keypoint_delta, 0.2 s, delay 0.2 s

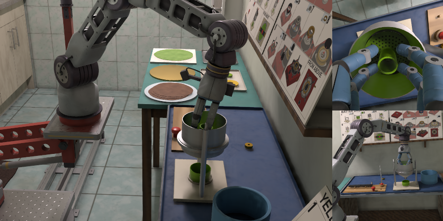R 106 485 957, -18 98 5, 25 0 97, 28, tips 18 -22 146, 18 22 147, -18 24 147, -18 -24 147. Camera 675, 1 42 91, 100 -2 0

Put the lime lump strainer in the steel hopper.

R508497498469492503471493511t500500500i500501500m500498500r500502500
